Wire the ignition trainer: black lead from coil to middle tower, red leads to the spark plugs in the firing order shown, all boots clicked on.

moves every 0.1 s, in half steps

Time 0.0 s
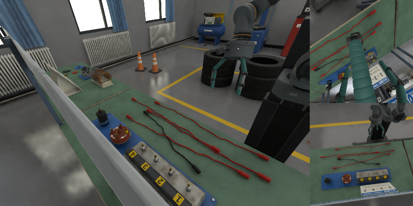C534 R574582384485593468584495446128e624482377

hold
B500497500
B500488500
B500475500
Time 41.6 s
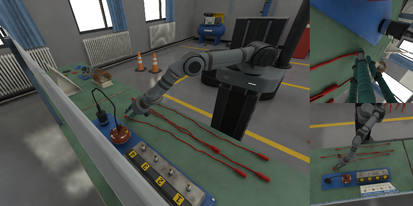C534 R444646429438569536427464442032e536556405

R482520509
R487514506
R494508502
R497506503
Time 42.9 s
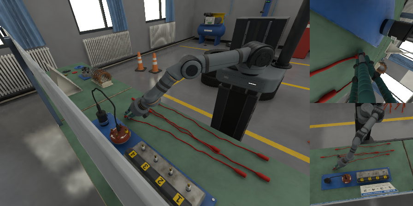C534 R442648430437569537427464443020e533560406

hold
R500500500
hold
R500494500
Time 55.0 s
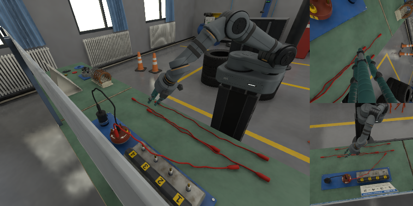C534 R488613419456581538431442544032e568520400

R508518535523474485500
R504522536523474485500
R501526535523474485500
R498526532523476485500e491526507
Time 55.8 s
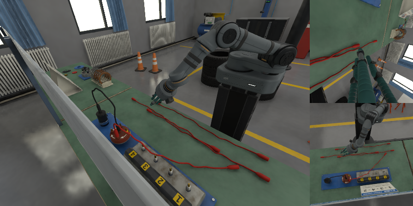C534 R489625433456576548412454491032e563529403

R490540524521476486500
R486550523520476488500
R483556521514482492500
R483554521
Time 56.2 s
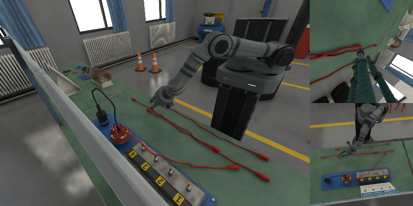C534 R485635438454572552411465470032e558539404

R487540514
R495518505500500500500
hold
hold
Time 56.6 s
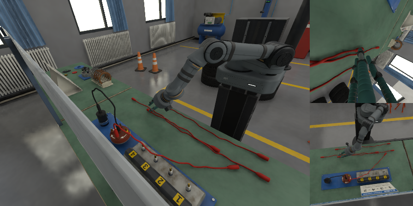C534 R484641440454572552411466469032e556543405

hold
R487510506508500492500
R476520511514500484500
R475528513514500482500
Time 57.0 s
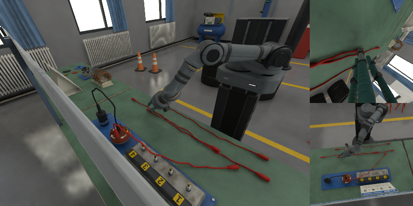C534 R481643441459572556409473468032e550546404

R481526516513498486500
R490518515
R494512510501500498500
R497508505500500500500
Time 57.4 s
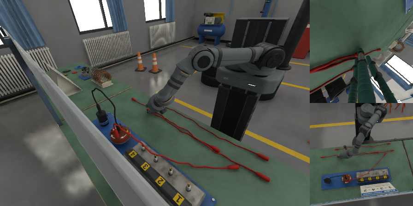C534 R478647444464571560408481466031e543551403

R499506502
hold
hold
hold
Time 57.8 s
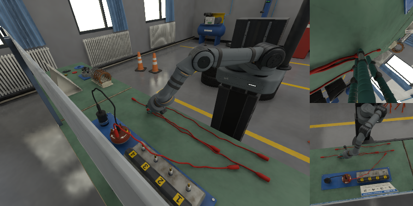C534 R478647444463571560408481466031e544551403

R499504504500500500468
hold
hold
hold
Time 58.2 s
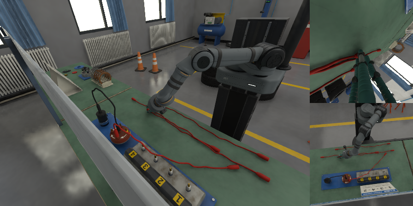C534 R478648444463571560408481466021e544551404

hold
hold
hold
hold
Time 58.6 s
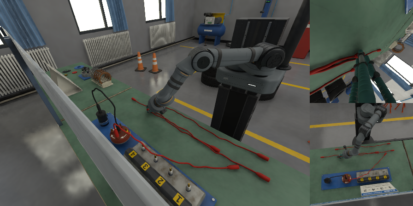C534 R478648444463571560408481466019e544551404

hold
R500492500
R500484500
R500472500
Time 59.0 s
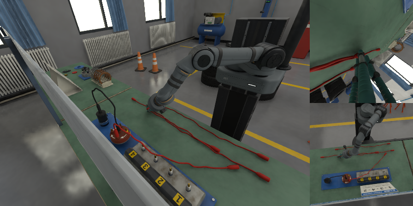C534 R478645444463571560408481466019e544550404

R500466500
R500476500
hold
hold
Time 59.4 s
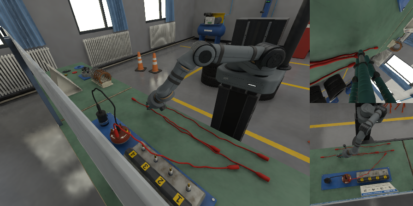C534 R478641444463571560408481466019e545545404

hold
hold
R499482488492508502500
R498466478483514505500
R497462476477518506500
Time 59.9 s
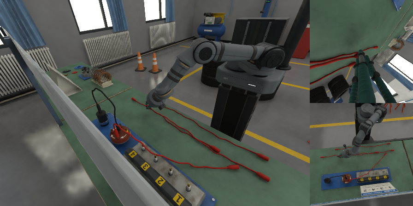C534 R478637442464574557407477472019e545541403

R499468482474522509500
R497472480472524510500
R497472480472524510500
R496472478471522508500
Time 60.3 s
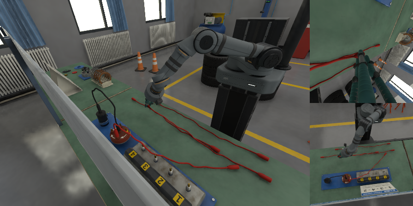C534 R477631438467581548406467491019e545531406

R498472478471522508500
R498472478472524510500
R495474476472524510500
R497476474472522510500
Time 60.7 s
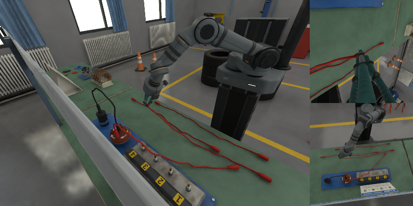C534 R477624432469589534410461519019e546523408

R495476474472522510500
R496476472472522510500
R496478470471522508500
R496480470471522508500
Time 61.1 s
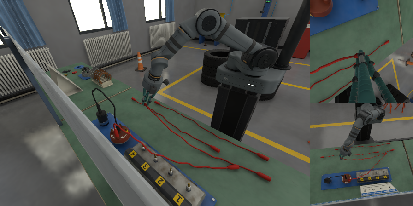C534 R476619426467592520418461542019e547516411

R493480469472522510500
R493482469472524510500
R495484466472522510500
R494486464472522510500
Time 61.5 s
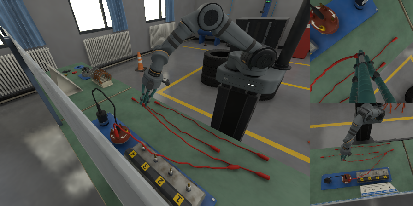C534 R475615420463592508429466561019e550512412

R494486464470522511500
R494488464470522511500
R494490462472522510500
R494492462472524510500
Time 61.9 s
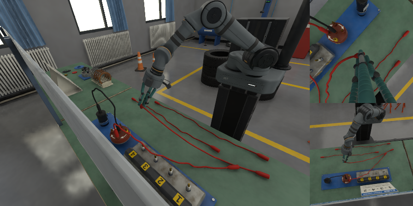C534 R473612411455589494445478580019e553511413

R491492461472524510500
R492492463472522510500
R492494463472522510500
R490496463472524510500
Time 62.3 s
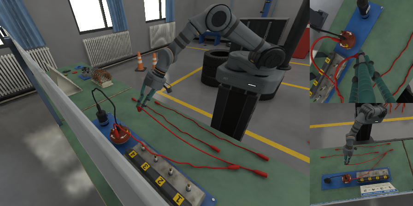C534 R472611403447583484461493592019e558515412

R490496463472524510500
R488498464472522512500
R487498466472522512500
R485500467472524510500
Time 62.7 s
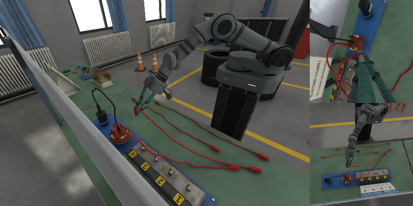C534 R469611395437575477478511597019e564523412

R483502467472524510500
R481506468472524512500
R477508471472522512500
R467518470476518511500
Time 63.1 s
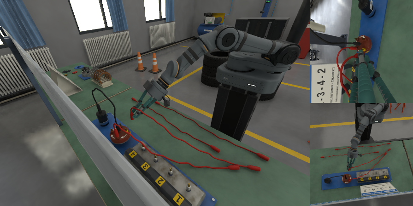C534 R465612388428565474494531595019e568534411

R457530471481516507500
R456534475
R465530485497502503500
R479516493
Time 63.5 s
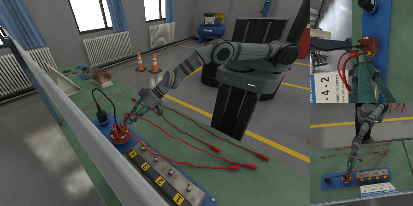C534 R456619383424560474500539592019e564547408

R493504498
hold
hold
hold
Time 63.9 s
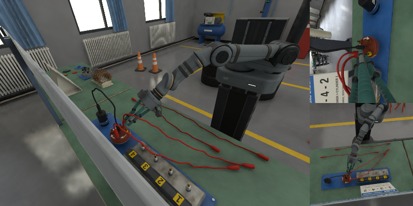C534 R455619383424559474499539592019e563548408

hold
hold
hold
hold
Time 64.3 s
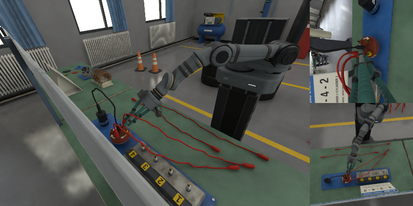C534 R455619383424559474499539592019e563548408

R500502500500504485500
R502502499499508473500
R500506500500506479500
R501508502
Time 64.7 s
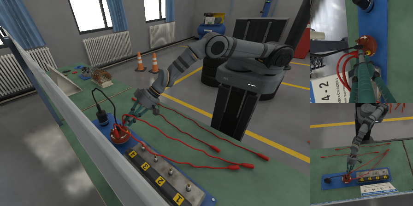C534 R455620382431568477507538592019e555537405

R503508503
R502512501
R499518498
R498520499
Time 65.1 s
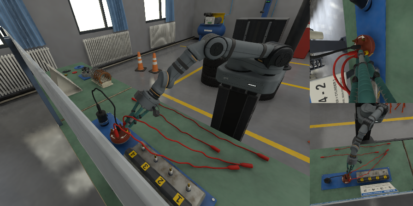C534 R455623383431569477507539592019e555540405

R502524501
R502532501
R502534499
R502540499
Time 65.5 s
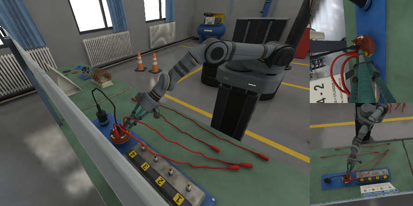C534 R455625383429567476506539592019e556544405

R500542500
R502538499
hold
R502536499
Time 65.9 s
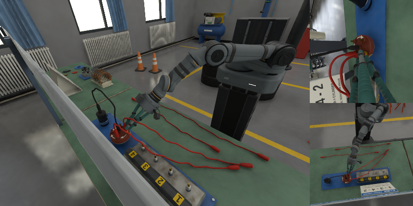C534 R455626383429566476506540592019e556546405

R502524499
R502512499
R502502499
R502496499501500496500
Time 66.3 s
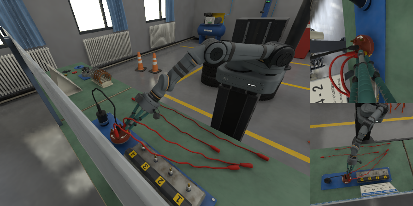C534 R455625383430568477507539592019e555543405

hold
hold
R502496499500500500510
R502496499500500500508
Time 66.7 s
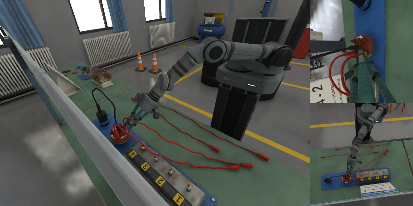C534 R455625383431568477507539592020e555543405

hold
hold
R502498501
R519482507
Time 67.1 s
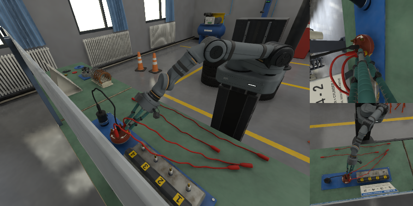C534 R456625383431568477507539592028e555542405

R537464515
R549448526504496499500
R553446535510490497504
R540458541519484495500
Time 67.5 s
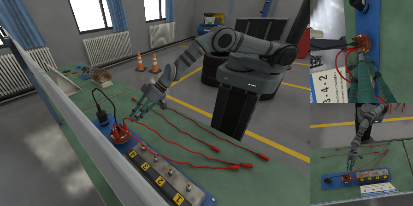C534 R464616387431569477505537593028e564531409

R526474542525480491500
R515484546526478491500
R508488550528476490500
R504490553528476490500
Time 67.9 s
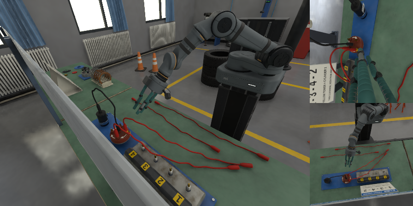C534 R470610398439577481490517598032e561518412

R500496554527476492500
R498500552527476492500
R496498551527476492500
R494500552527478492500
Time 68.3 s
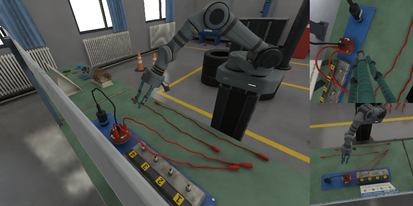C534 R469609409446583487472497596032e555512415

R494504552526478491500
R494502552527478492500e465478516
R494504554529476492500e469482515
R492504552527476492500
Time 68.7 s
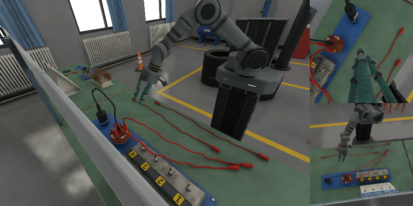C534 R468610421453588496455480587032e548508418

R492504552527478492500
R494504552527478492500
R494508552527478492500
R492510552527476492500
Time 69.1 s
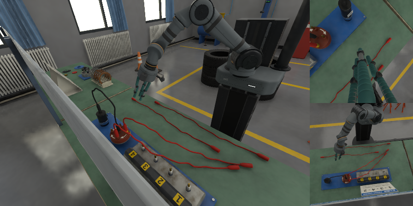C534 R466611432458590507440466572032e543509421

R492510552528476494500
R492508552528478494500
R493510550527478492500
R493512550529478492500
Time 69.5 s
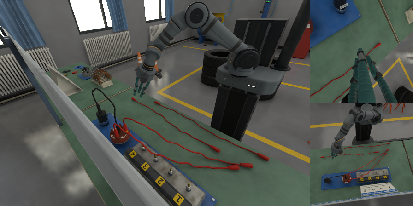C534 R464613444460590518426457552032e540512423

R491512550529478494500
R491512550528478494500
R493514548527478492500
R491516548527476492500
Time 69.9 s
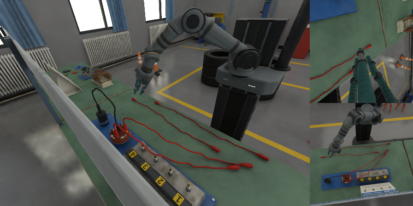C534 R462616455461587530417452528032e537517424

R489518549528476494500
R490520546528478494500
R489522543528478494500
R488526541528478494500
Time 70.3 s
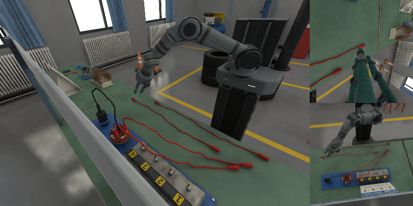C534 R459621465458582540411454503032e535525426

R486530539527478492500
R485532537529476492500
R484536533528476494500
R483548530524480495500
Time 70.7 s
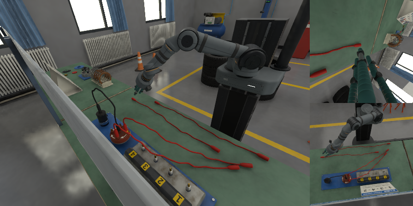C534 R456627472456576548411460480032e534536427

R481558528520484497500
R480558524512492499500
R484550519504498501500
R492528508
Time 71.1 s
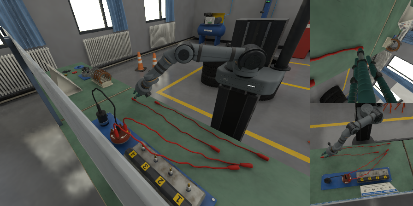C534 R452640479453571552412465467032e531551429

R499508502
hold
R500500500
R496502501
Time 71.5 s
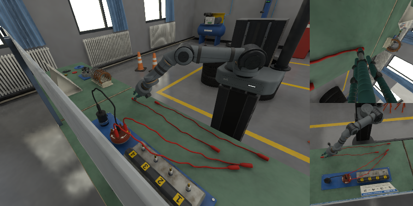C534 R452641479452571552412465467032e531552430

R488510508
R480518516
R477524521498498499500
R480526518
